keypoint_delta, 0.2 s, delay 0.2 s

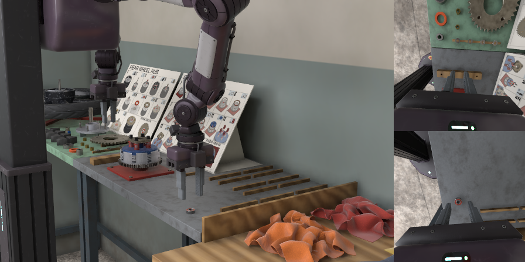R -17 457 1390, 0 100 0, 84 0 55, 40. L -299 375 1938, -1 100 0, 85 1 52, 20. Base. Camera 508, 0 21 98, 100 0 0

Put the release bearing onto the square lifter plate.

R500500500500499500500499500 L493501513499501500500500498 B500500500
